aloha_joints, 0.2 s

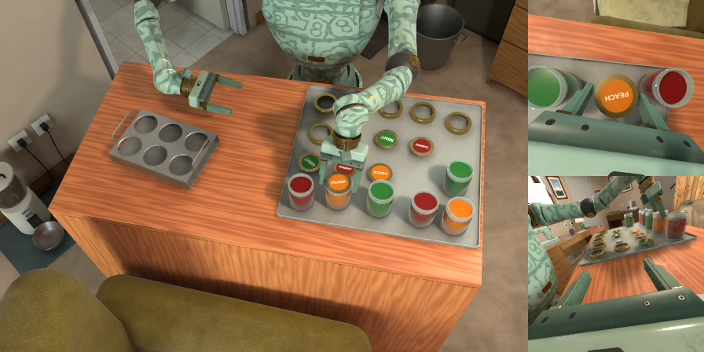R joints 107 67 -117 100 -12 63 -130, 495 -191 90, 5 99 -14, 100 -5 1, 94. L joints 91 12 -48 51 81 -109 -126, 742 165 96, 40 -5 -91, -13 -99 0, 78. Torso joints 236. Base. Camera 1493 250 1297, -51 -20 -84, -23 97 -9
[1.596, 0.206, -0.836, 0.898, 1.411, -1.899, -2.192, 0.71, 1.869, 1.161, -2.042, 1.741, -0.216, 1.095, -2.263, 0.85, 0.236, 0.000, 0.000, 0.000]

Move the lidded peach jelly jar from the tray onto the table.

[1.552, 0.217, -0.844, 0.917, 1.378, -1.851, -2.207, 0.71, 1.869, 1.161, -2.042, 1.742, -0.216, 1.095, -2.263, 0.85, 0.236, 0.000, 0.000, 0.000]
